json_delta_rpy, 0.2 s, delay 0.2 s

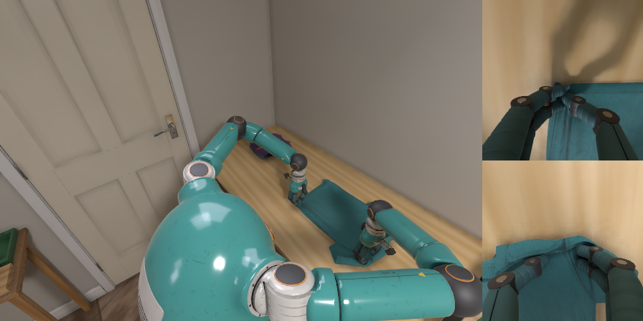R 498 -166 778, 0 0 -100, -99 12 0, 36, tips 0 -27 145, 12 26 147, -12 26 147. L 483 186 778, 1 0 -100, 100 1 1, 0, tips 0 8 145, 12 -4 146, -12 -4 146. Base. Camera -89 -435 1654, 36 72 -59, 84 -52 -12

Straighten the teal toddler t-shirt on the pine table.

{"right": {"position": {"x": -0.6, "y": -11.9, "z": 0.8}}}
